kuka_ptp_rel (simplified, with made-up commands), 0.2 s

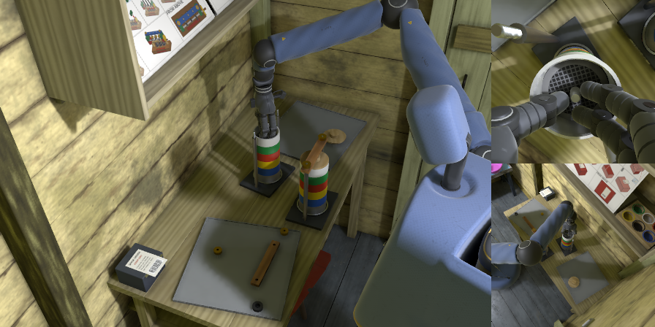R joints 124 28 -127 94 -68 27 -1, 835 -203 230, 1 0 -100, -89 46 0, 7, tips 0 -16 176, 15 17 178, -15 10 176. Torso joints 637. Base. Camera -272 932 1432, 56 -52 -65, -71 -70 -5

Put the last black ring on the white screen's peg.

PTP_REL {A1 0.92, A2 -0.08, A3 0.45, A4 -0.41, A5 -1.08, A6 1.08, A7 -0.04}
GRIP(9.5)
SET_index({index_x 0.0, index_y -1.7, index_z 0.0})
SET_middle({middle_x 0.0, middle_y 4.3, middle_z 1.0})
